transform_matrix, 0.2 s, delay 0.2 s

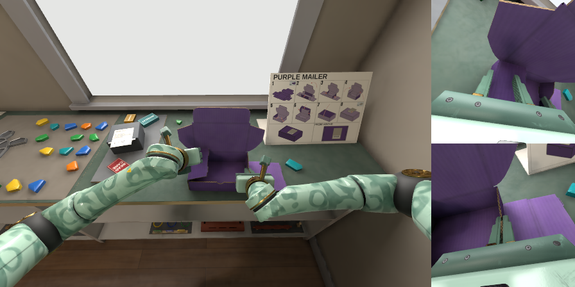R 502 -121 832, 82 -1 -58, -1 -100 0, 2. L 527 80 889, 67 -20 -72, 0 -96 27, 42. Base. Head 0 46. Camera 161 0 1337, 69 0 -72, 0 -100 0
right matrix: 0.576 -0.008 0.817 0.502 -0.007 -1.000 -0.005 -0.121 0.817 -0.003 -0.576 0.832; gripper: 0.002
left matrix: 0.745 -0.001 0.667 0.527 0.182 -0.962 -0.205 0.080 0.642 0.274 -0.716 0.889; gripper: 0.042
base: 0.000 0.000 0.000
head: -0.002 0.804

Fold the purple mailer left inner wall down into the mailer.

right matrix: 0.576 -0.005 0.817 0.501 -0.008 -1.000 -0.001 -0.121 0.817 -0.006 -0.576 0.828; gripper: 0.001
left matrix: 0.745 0.000 0.667 0.530 -0.008 -1.000 0.008 0.077 0.667 -0.012 -0.745 0.846; gripper: 0.039
